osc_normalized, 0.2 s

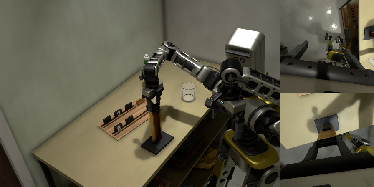R 379 -252 257, -1 1 -100, -90 -44 0, 54. L 327 236 480, 0 0 -100, 0 -100 0, 110. Base. Camera 833 849 1158, -27 -78 -57, -92 39 -9

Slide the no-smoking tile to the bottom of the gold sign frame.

[0.000, 0.000, 0.000, 0.000, 0.000, 0.000, -0.29, 0.000, 0.000, 0.000, 0.000, 0.000, 0.000, -1.00, 0.000, 0.000, 0.000]
